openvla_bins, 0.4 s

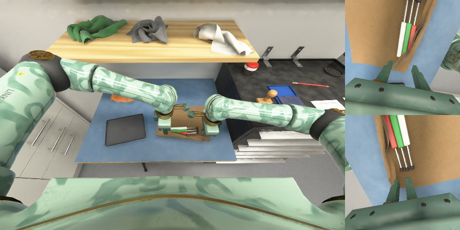R 157 83 573, -1 53 85, -1 -85 53, 17. L -30 56 549, 0 53 85, -1 85 -53, 51. Base. Head 0 58. Camera 1382, 0 -53 -85

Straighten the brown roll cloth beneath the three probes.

131 125 111 128 128 128 70 128 128 128 128 128 128 119 128 128 128 128 128
